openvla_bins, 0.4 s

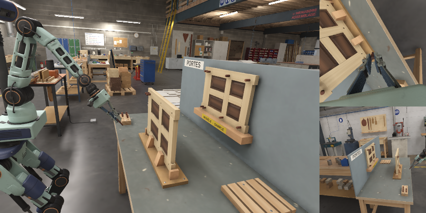R -253 72 1076, 58 76 29, -81 53 25, 12. Base. Camera 564, 4 -95 -30

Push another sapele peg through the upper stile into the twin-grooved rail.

181 112 59 126 127 60 0 128 128 128
